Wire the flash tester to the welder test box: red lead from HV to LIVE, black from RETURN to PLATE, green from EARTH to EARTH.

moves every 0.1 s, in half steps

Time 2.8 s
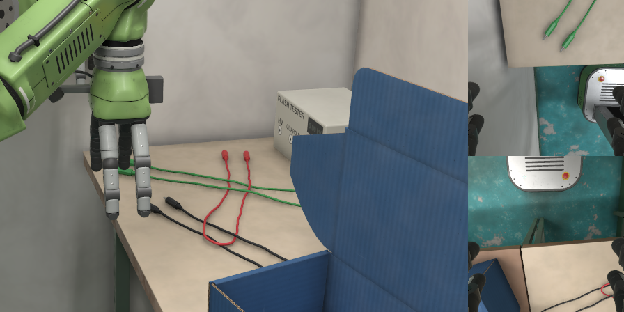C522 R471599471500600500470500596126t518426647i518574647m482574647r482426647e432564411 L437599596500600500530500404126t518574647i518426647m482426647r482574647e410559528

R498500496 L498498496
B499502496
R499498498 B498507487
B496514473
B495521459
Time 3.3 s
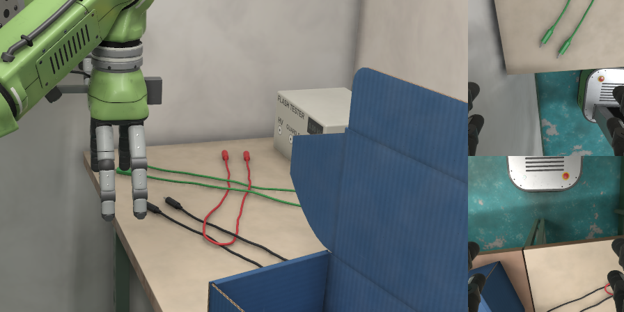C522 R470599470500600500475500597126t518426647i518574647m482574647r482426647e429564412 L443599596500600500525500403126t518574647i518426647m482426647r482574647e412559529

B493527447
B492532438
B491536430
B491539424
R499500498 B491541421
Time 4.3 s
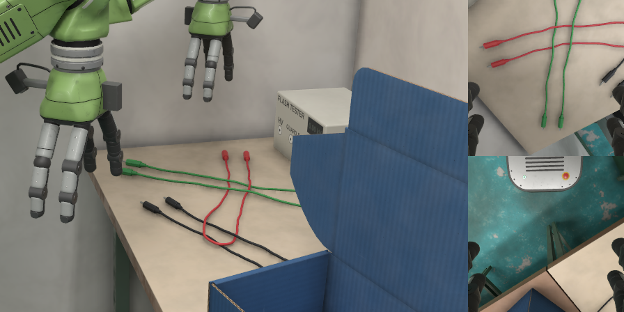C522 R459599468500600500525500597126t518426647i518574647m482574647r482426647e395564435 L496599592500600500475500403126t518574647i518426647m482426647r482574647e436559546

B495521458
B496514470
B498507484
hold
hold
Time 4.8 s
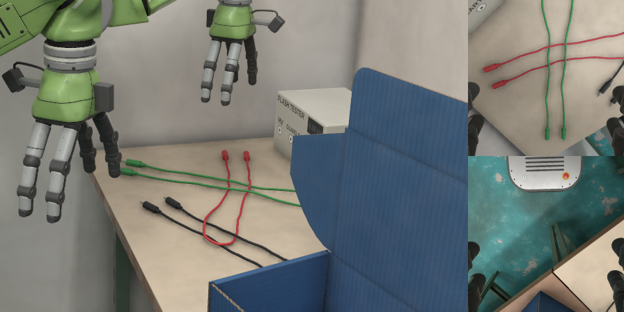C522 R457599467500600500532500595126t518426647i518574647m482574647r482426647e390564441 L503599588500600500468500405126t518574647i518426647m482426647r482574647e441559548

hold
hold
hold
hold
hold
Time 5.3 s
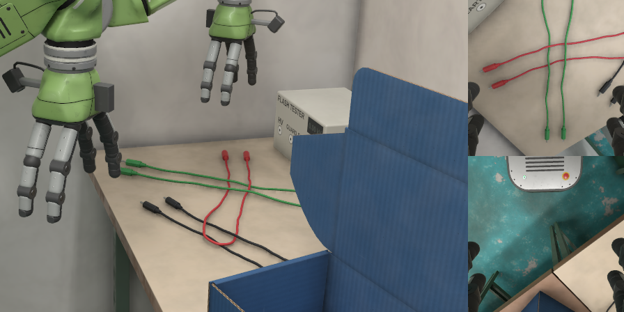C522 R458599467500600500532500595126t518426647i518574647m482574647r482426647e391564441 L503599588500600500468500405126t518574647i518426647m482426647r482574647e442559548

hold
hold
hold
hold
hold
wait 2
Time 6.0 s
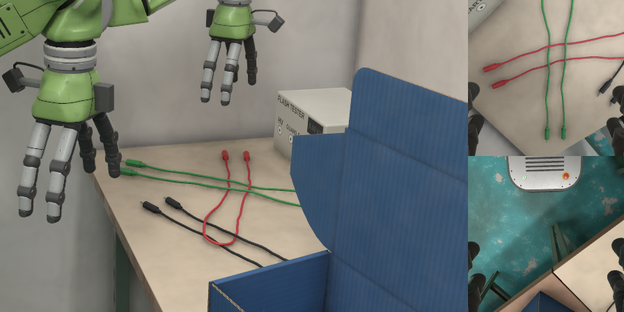C522 R458599467500600500532500595126t518426647i518574647m482574647r482426647e391564441 L503599588500600500468500405126t518574647i518426647m482426647r482574647e441559548

L499508503500508500500t500497500i500504500m500504500r500496500
L502518508502518499500t500491500i500509500m500509500r500491500
L502526512502524499500t500488500i500512500m500512500r500488500
L502526512500524500500t500490500i500511500m500511500r500489500
L502528512500524500500t500492500i500511500m500511500r500489500
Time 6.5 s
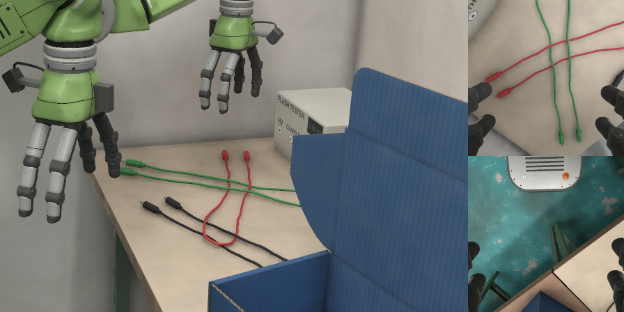C522 R457599467500600500532500595126t518426647i518574647m482574647r482426647e391564441 L504604590499600500454500411108t518562647i518438647m482438647r482562647e442561549

L505526513499524498500t500494500i500511500m500511500r500489500
L505526513501526497500t500495500i500511500m500511500r500489500
L502526512502526499500t500494500i500511500m500511500r500489500
L502526512502524499500t500493500i500511496m500511496r500489496
L504526512500524500500t500492500i500511491m500511491r500489491
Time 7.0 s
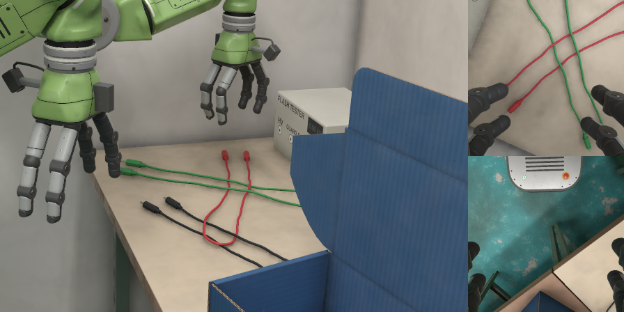C522 R457599467500600500532500595126t518426647i518574647m482574647r482426647e391564441 L506612594500600500436500423081t518552647i518455646m482455646r482545646e444564551

L505528513500524500500t500492500i500512486m500512486r500488486
L503526514500524500500t500491496i500511487m500511487r500489487
L503526514502524499500t500491492i500511492m500511492r500489492
L503524514501526497500t500491490i500511497m500511497r500489497
L503526514499526498500t500489487i500506499m500506499r500493499
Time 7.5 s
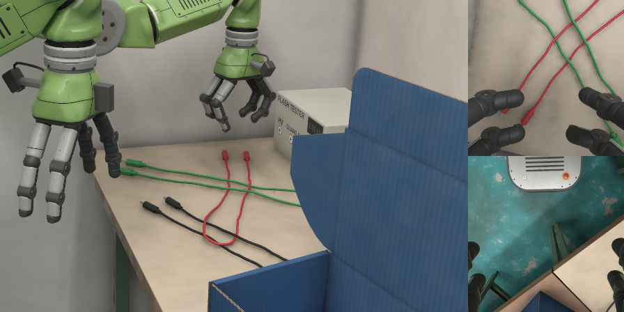C522 R457599467500600500532500595126t518426647i518574647m482574647r482426647e391564441 L508620598500600500419500442046t518537638i518474631m482474631r482526631e445566553

L506524515500524500500t500489491i500505500m500505500r500495500
L506526515500524500500t500491495i500505500m500505500r500495500
L504524516502524499500t500494499
L504524516502524499500t500495500
L505522518502524499500t500493500
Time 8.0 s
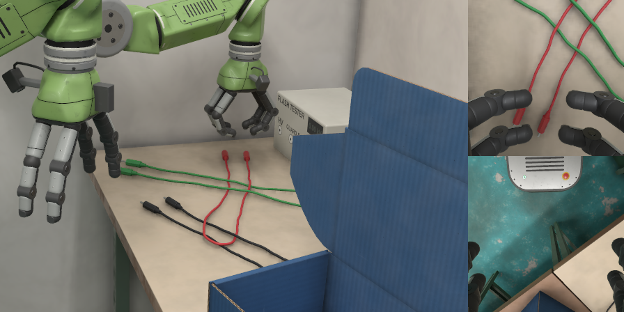C522 R457599467500600500532500595126t518426647i518574647m482574647r482426647e390564441 L510627603500600500408500461028t518524631i518480631m482480631r482520631e448567556

L507522519500524500500t500496498i500504498m500504498r500496498
L506522520500524500500t500499500i500501500m500501500r500499500e512494514
L506520520501526497500t500499499i500503499m500503499r500497499e512494514
L506520520501526497500t500499501i500498501m500498501r500502501
L508518520500524500500
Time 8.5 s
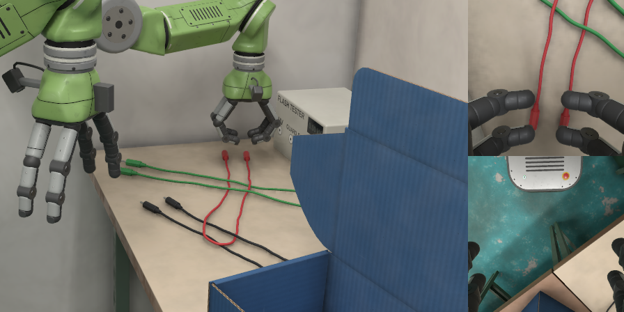C522 R457599467500600500532500595126t518426647i518574647m482574647r482426647e390564441 L512633608500600500402500480022t518520630i518482630m482482630r482517630e451566560

L508516523500522500500t500499500
L508512523502518499500i500499500m500499500
L507510521502514499500
L504504512
hold
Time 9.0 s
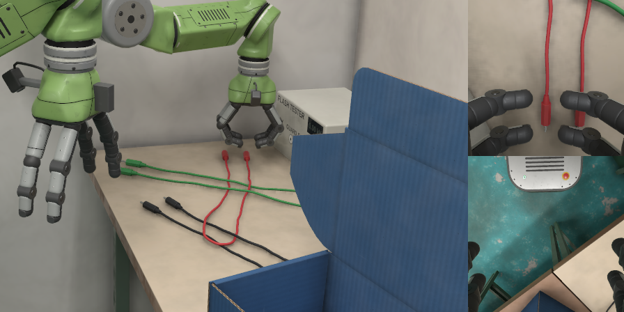C522 R458599467500600500532500595126t518426647i518574647m482574647r482426647e390564441 L514636613500600500400500495023t518519630i518480631m482480631r482519631e455564564

hold
hold
hold
hold
L497496499
hold
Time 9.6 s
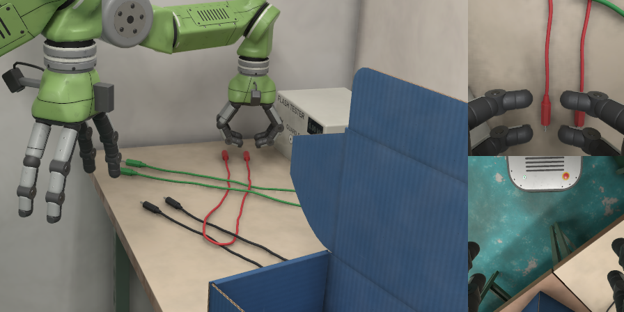C522 R457599467500600500532500595126t518426647i518574647m482574647r482426647e390564441 L514636613500600500400500495023t518519630i518480631m482480631r482519631e455564564

hold
L496498497
hold
L497500499500502500500
L500510500500504500500
L501524502499504498500
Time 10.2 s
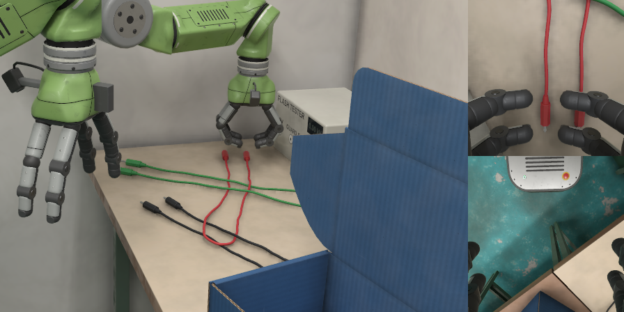C522 R457599467500600500532500595126t518426647i518574647m482574647r482426647e390564441 L514637613500600500400500496023t518519630i518480631m482480631r482519631e455565564

L501530502499506498500
L498532501500506500500
L498526501
L497520499
L502508499502506499500
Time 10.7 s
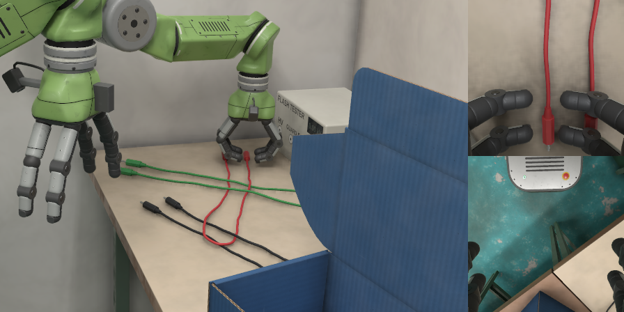C522 R458599467500600500532500595126t518426647i518574647m482574647r482426647e390564441 L514644614500600500400500499023t518519630i518480631m482480631r482519631e456566565

L504502498502512499500
L506500499499516498500
L506502499499514498500
L502508499500510500500
L499512498
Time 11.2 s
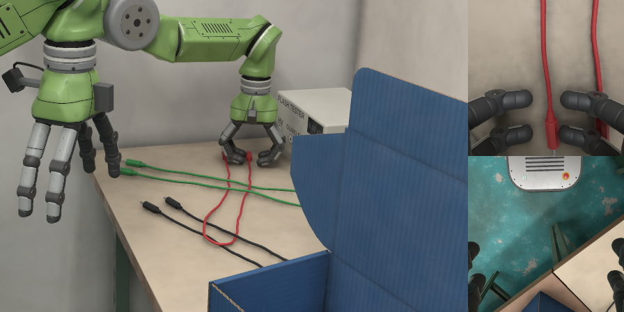C522 R457599467500600500532500595126t518426647i518574647m482574647r482426647e390564441 L516646614500600500401500510023t518519630i518480631m482480631r482520631e458566566

hold
L496504497
hold
hold
L496500497t500495500i500505500m500505500r500495500
L496498497
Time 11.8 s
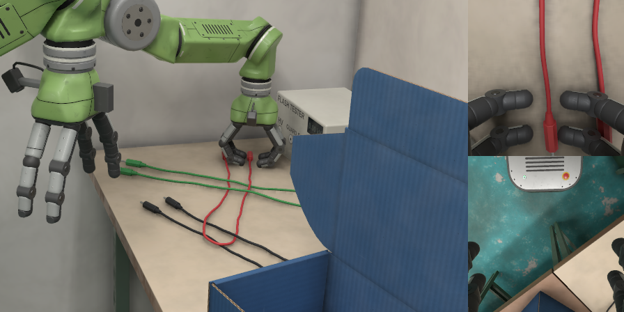C522 R457599467500600500532500595126t518426647i518574647m482574647r482426647e391564441 L516646614500600500401500511021t518518630i518481630m482481630r482519630e458566566

hold
Lt500497500i500505500m500505500r500495500
Lm500504500
Lt500498500i500504500m500504500r500496500
Lt500497500i500505500m500499500r500501500
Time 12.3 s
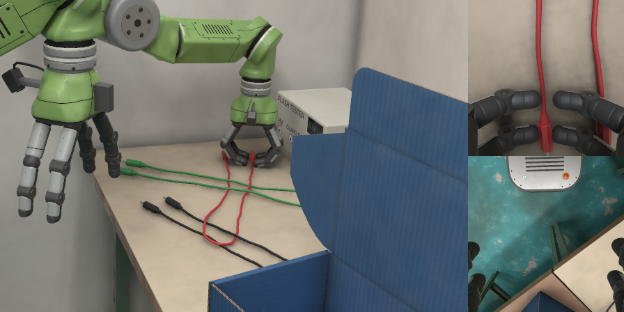C522 R457599467500600500532500595126t518426647i518574647m482574647r482426647e390564441 L516646614500600500401500511009t518513630i518488630m482487631r482513631e458566566

Lt500496500m500499500r500501500
Li500505500
Lt500496500i500505500
Lt500496500i500505500
L497498499i500505500
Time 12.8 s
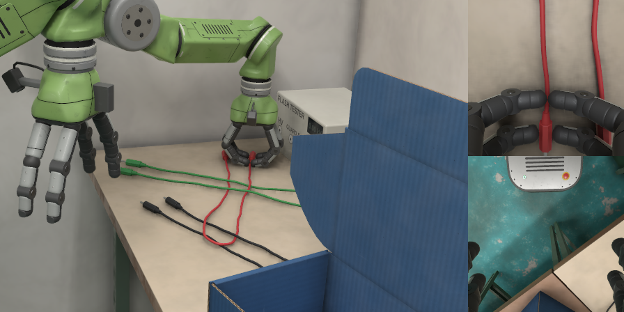C522 R457599467500600500532500595126t518426647i518574647m482574647r482426647e390564441 L516646614500600500401500511000t518509631i518493631m482486631r482514631e458566566

Lt500498500i500503500
Lt500493495i500512492m500512494r500488494
Lt500486489i500522483m500522486r500478486
Lt500480483i500529473m500528478r500472478
L497492499t500481485i500528475m500527479r500474480
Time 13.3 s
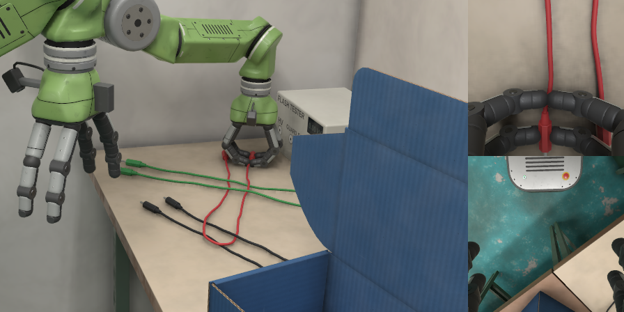C522 R458599467500600500532500595126t518426647i518574647m482574647r482426647e390564441 L516646614500600500401500511000t518507630i518495630m482489629r482511629e458566566

L499482498
L499472498i500527477m500526481r500474481
L500464500
L497460499
L497462499
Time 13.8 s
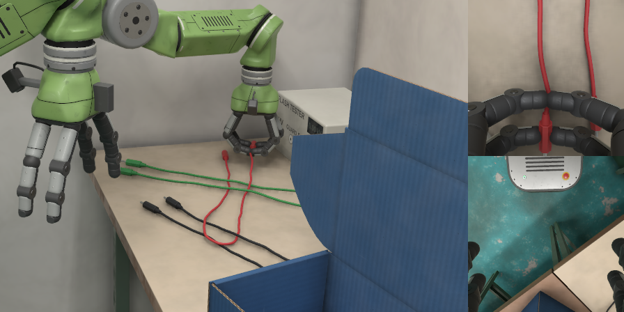C522 R457599467500600500532500595126t518426647i518574647m482574647r482426647e390564440 L516640614500600500401500511000t518506629i518495630m482489629r482511629e457565565

L497474499
hold
hold
hold
L503484480500508500500
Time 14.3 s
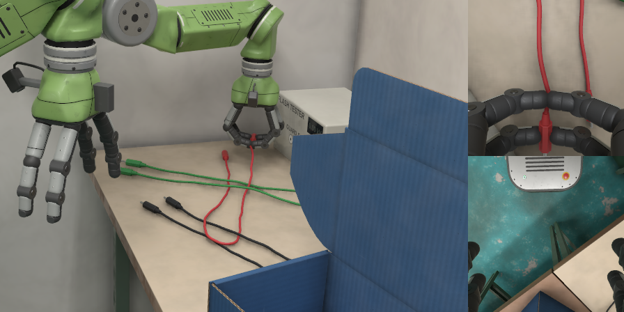C522 R458599467500600500532500595126t518426647i518574647m482574647r482426647e390564441 L516637613500600500401500511000t518506629i518495630m482489629r482511629e457564565

L508468460500516500500
L516456435500524500500
L519456416500530500500
L522464400500534500500
L526474394500536500500
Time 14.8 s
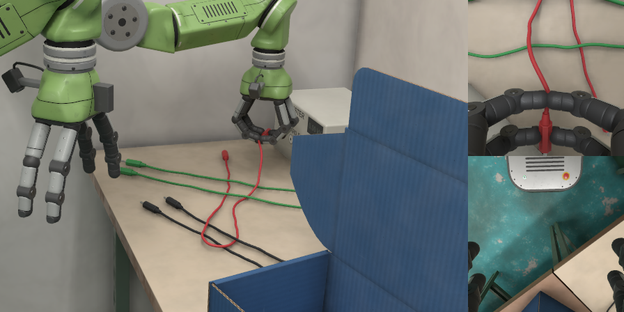C522 R457599467500600500532500595126t518426647i518574647m482574647r482426647e390564441 L521627593500600500407500536000t518506629i518495630m482489629r482511629e454564555

L528484390498538501500
L528490390498538501500
L527494391498536501500
L527498391499536498500
L527500391499538498500
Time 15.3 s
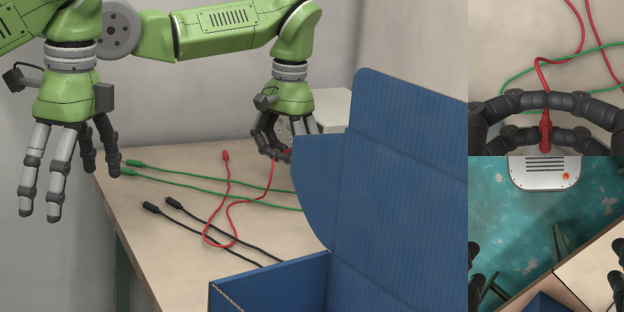C522 R458599467500600500532500595126t518426647i518574647m482574647r482426647e391564441 L529626565500600500424500565000t518506629i518495630m482489629r482511629e455564544

L526504390500538500500
L528506390498536501500
L528512390498536501500
L528520393499536498500
L530528398499536498500
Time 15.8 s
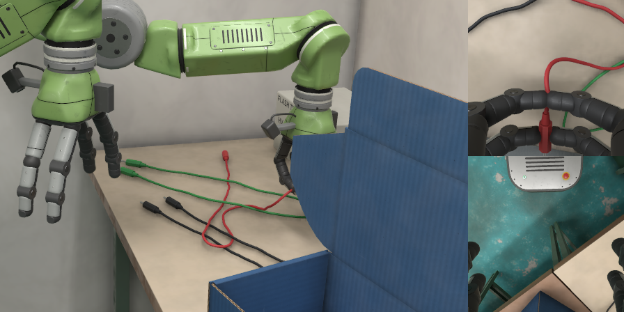C522 R458599467500600500532500595126t518426647i518574647m482574647r482426647e390564441 L537630537500600501449499586000t518506630i518495630m482489629r482511629e459565535

L541532415499534498500
Re500502500 L557532436497530499500t500482486i500528476e565468477
L559524471497520499500m500527480
L554512499r500473480
L530504509
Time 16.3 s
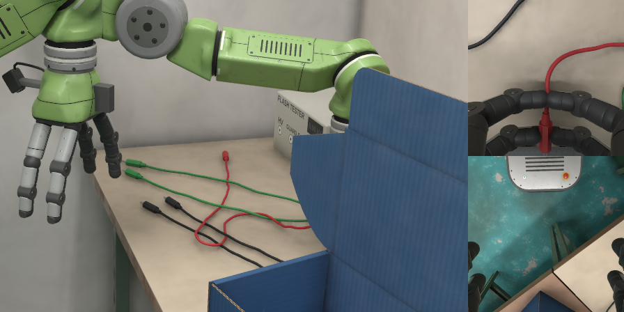C522 R458599467500600500532500595126t518426647i518574647m482574647r482426647e390564441 L550636527499600500466500594000t518506630i518495630m482489629r482511629e474559530

hold
hold
hold
hold
L500500500
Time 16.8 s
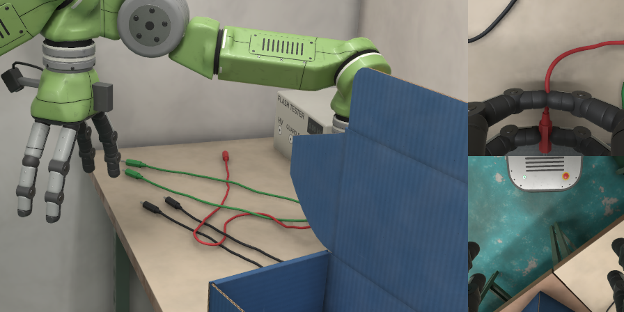C522 R457599467500600500532500595126t518426647i518574647m482574647r482426647e390564441 L550636527500600500466500594000t518506630i518495630m482489629r482511629e475559530

hold
L506498503502498499500
L516498510
L523498513
L519498510
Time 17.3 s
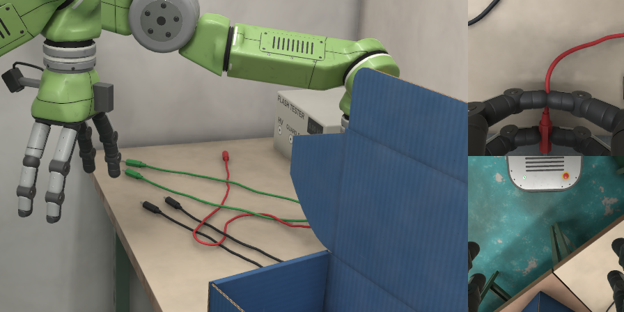C522 R457599467500600500532500595126t518426647i518574647m482574647r482426647e390564441 L554636529500600500465500594000t518506630i518495630m482489629r482511629e478557531

L514498506
L512498505
L510496506e513500502
L509496504e510502502
L512494505e514496502
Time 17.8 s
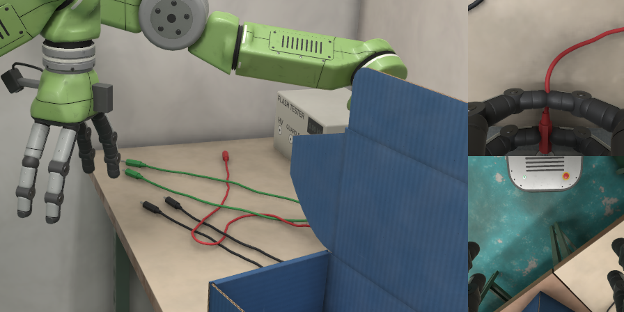C522 R457599467500600500532500595126t518426647i518574647m482574647r482426647e390564441 L557637530500600500465500594000t518506630i518495631m482489629r482511629e482556531

L516492505i500528475e519486501
L518494509
L518494509
L521492509501500497500
L525490509
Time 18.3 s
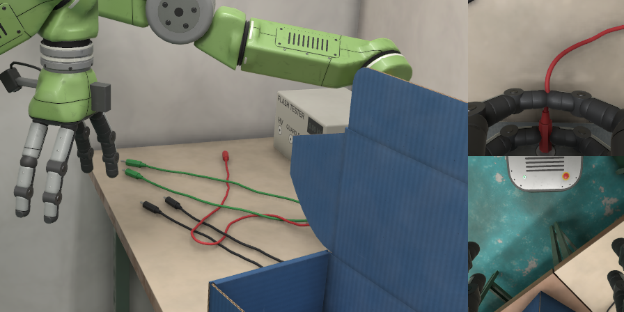C522 R457599466500600500532500595126t518426647i518574647m482574647r482426647e391564441 L559636531500600500464500593000t518506630i518495631m482489629r482511629e485554531

L526490511
hold
L515494508
L509494504
L501496502
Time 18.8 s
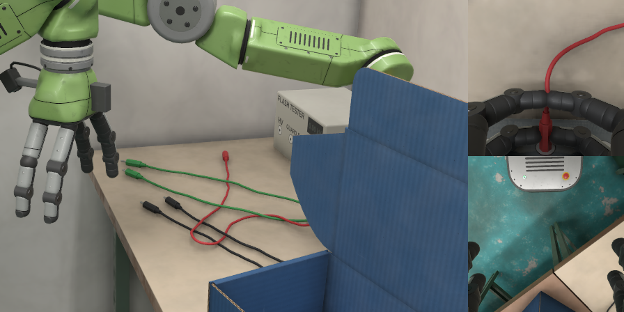C522 R457599466500600500532500595126t518426647i518574647m482574647r482426647e391564441 L559636531500600500464500593000t518506630i518495631m482489629r482511629e485554532

L496498500
L493498499
hold
L495498498
hold
hold
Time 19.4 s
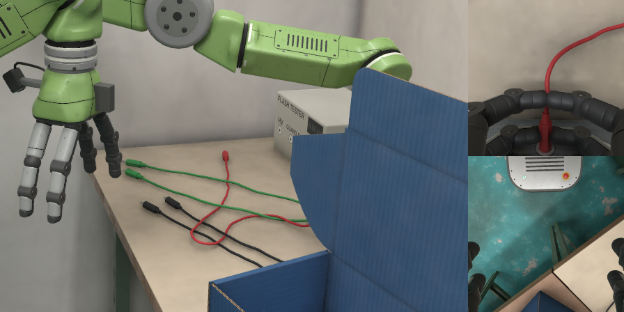C522 R458599467500600500532500595126t518426647i518574647m482574647r482426647e391564441 L559636531501600500465500594000t518506630i518495631m482489629r482511629e483555531

L497498499t500484488i500525479m500524483r500476483
Lt500495495i500511490m500513492r500487492
L497498499t500508500i500493498m500497500r500503500
Lt500513501i500486500m500491501r500508501
L497500499t500514501i500484500m500491501r500510501
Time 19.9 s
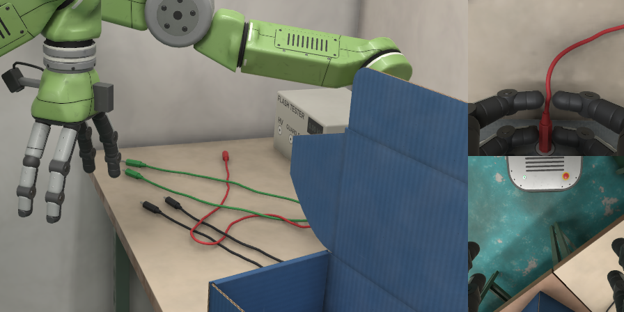C522 R457599467500600500532500595126t518426647i518574647m482574647r482426647e390564441 L559636531500600500465500593012t518515630i518487629m482485630r482515630e484555531

Lt500509501m500492501r500509501
Lt500502501i500496501m500497501r500503501
L496492497t500499500
L488474495m500501500
L476452492500498500500r500499500
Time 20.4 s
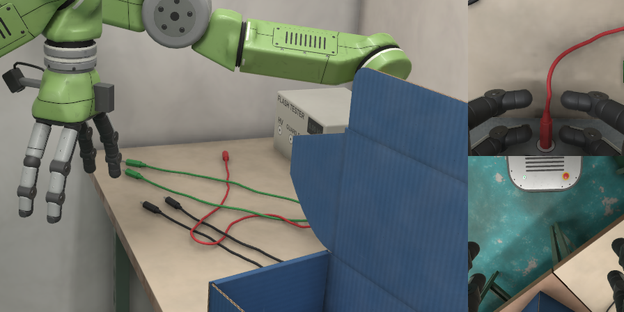C522 R458599467500600500532500595126t518426647i518574647m482574647r482426647e390564441 L558633531501600500464500593024t518520630i518480631m482480631r482520631e482555531

L449442488500484500500
L426444491500470500500
L416460526501462502500
L422474563501460502500
L431486588499460503500
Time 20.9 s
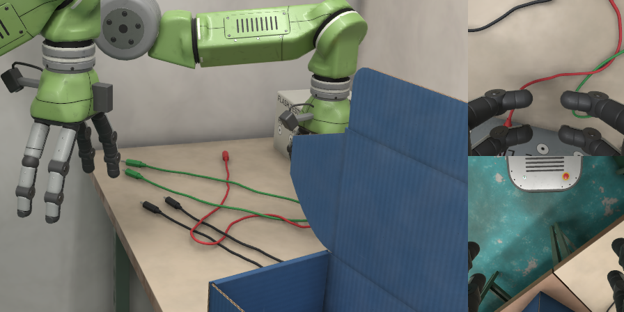C522 R457599467500600500532500595126t518426647i518574647m482574647r482426647e391564441 L540623538501600501440500580023t518520630i518480631m482480631r482520631e464561533

L440492597498460501500
L445494601501458502500
L445496603501458502500
L447496602501458502500
L447498602501460502500
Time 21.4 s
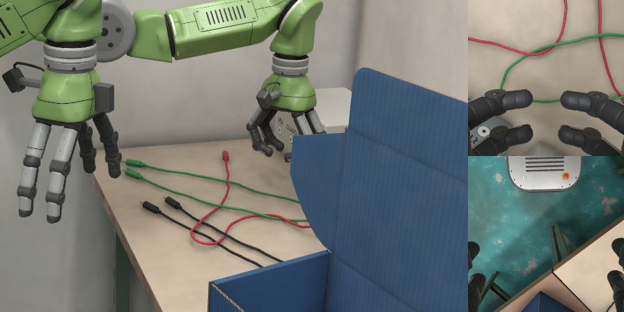C522 R457599467500600500532500595126t518426647i518574647m482574647r482426647e391564441 L527622564501600500415501553023t518520630i518480631m482480631r482520631e453565542

L449500601501460502500
L449502601500460500500
L451508600500460500500
L451512600502460499500e487498532
L452518597503460501500e490498532
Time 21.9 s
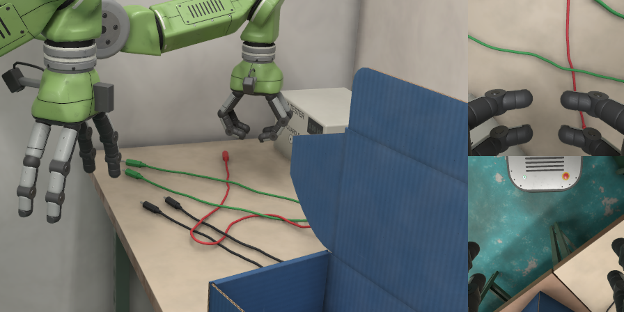C522 R457599467500600500532500595126t518426647i518574647m482574647r482426647e391564441 L514624590501600500402501519023t518520630i518480631m482480631r482520631e448566550

L451526596501460502500
L454538589500460500500
L459544582502462499500
L466544565502470499500
L477534546503480501500
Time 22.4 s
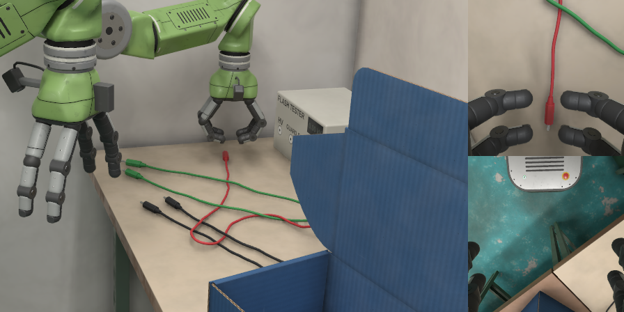C522 R458599467500600500532500595126t518426647i518574647m482574647r482426647e391564441 L505634611500600499401500488023t518520630i518480631m482480631r482520631e447568559

L487520523
L494506505502498499500
hold
hold
L498512496500506500500
